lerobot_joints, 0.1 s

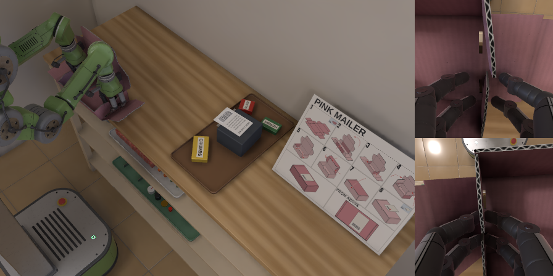R joints -18 -17 46 72 137 124 65, 432 -81 887, 1 0 -100, 0 100 0, 0, tips 18 -7 146, 18 7 146, -18 6 145, -18 -8 145. L joints -10 -13 26 93 138 119 60, 449 141 888, 15 0 -99, -2 100 0, 38, tips 19 27 148, 18 -27 147, -18 -19 147, -18 18 146. Torso joints 825. Base. Camera -74 -1092 2110, 42 43 -80, 71 -70 0
{"right_j1.pos": -18.5, "right_j2.pos": -17.2, "right_j3.pos": 45.8, "right_j4.pos": 71.6, "right_j5.pos": 136.6, "right_j6.pos": 123.8, "right_j7.pos": 65.2, "right_grip.pos": 0, "right_thumb_x.pos": 18.2, "right_thumb_y.pos": -7.1, "right_thumb_z.pos": 145.9, "right_index_x.pos": 18.4, "right_index_y.pos": 6.7, "right_index_z.pos": 145.7, "right_middle_x.pos": -18.4, "right_middle_y.pos": 5.8, "right_middle_z.pos": 144.8, "right_ring_x.pos": -18.4, "right_ring_y.pos": -7.6, "right_ring_z.pos": 145.1, "left_j1.pos": -9.7, "left_j2.pos": -13.3, "left_j3.pos": 25.9, "left_j4.pos": 92.6, "left_j5.pos": 138.0, "left_j6.pos": 119.3, "left_j7.pos": 60.2, "left_grip.pos": 30, "left_thumb_x.pos": 18.7, "left_thumb_y.pos": 27.0, "left_thumb_z.pos": 147.6, "left_index_x.pos": 18.4, "left_index_y.pos": -27.4, "left_index_z.pos": 147.1, "left_middle_x.pos": -18.4, "left_middle_y.pos": -18.6, "left_middle_z.pos": 146.6, "left_ring_x.pos": -18.4, "left_ring_y.pos": 18.4, "left_ring_z.pos": 146.2, "t1.pos": 825.0, "forward.pos": 0.0, "left.pos": 0.0, "turn_left.pos": 0.0}

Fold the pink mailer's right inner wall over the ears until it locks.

{"right_j1.pos": -18.3, "right_j2.pos": -16.6, "right_j3.pos": 45.0, "right_j4.pos": 70.8, "right_j5.pos": 137.2, "right_j6.pos": 123.2, "right_j7.pos": 65.5, "right_grip.pos": 0, "right_thumb_x.pos": 18.4, "right_thumb_y.pos": 2.7, "right_thumb_z.pos": 141.2, "right_index_x.pos": 18.4, "right_index_y.pos": -7.9, "right_index_z.pos": 138.7, "right_middle_x.pos": -18.4, "right_middle_y.pos": -8.0, "right_middle_z.pos": 138.9, "right_ring_x.pos": -18.4, "right_ring_y.pos": 6.3, "right_ring_z.pos": 139.2, "left_j1.pos": -9.4, "left_j2.pos": -13.8, "left_j3.pos": 30.0, "left_j4.pos": 90.7, "left_j5.pos": 132.2, "left_j6.pos": 130.4, "left_j7.pos": 53.4, "left_grip.pos": 12, "left_thumb_x.pos": 18.7, "left_thumb_y.pos": 14.8, "left_thumb_z.pos": 144.4, "left_index_x.pos": 18.4, "left_index_y.pos": -11.9, "left_index_z.pos": 143.5, "left_middle_x.pos": -18.4, "left_middle_y.pos": -8.0, "left_middle_z.pos": 143.1, "left_ring_x.pos": -18.4, "left_ring_y.pos": 8.2, "left_ring_z.pos": 143.2, "t1.pos": 824.7, "forward.pos": 0.0, "left.pos": 0.0, "turn_left.pos": 0.0}
